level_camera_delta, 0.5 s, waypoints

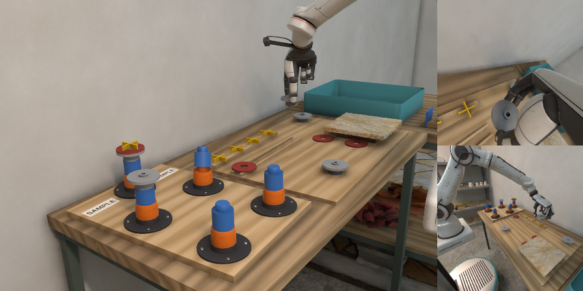R 243 363 1495, -1 100 1, 10 -1 100, 66, tips 21 21 176, 34 107 178, 9 109 178, -14 60 80, -31 59 73. Base. Camera 1355, -1 34 94, 100 4 0

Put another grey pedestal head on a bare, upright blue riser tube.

R432491313499467500485t501508500i499495500m500497499r500500500l501500500 B500500500
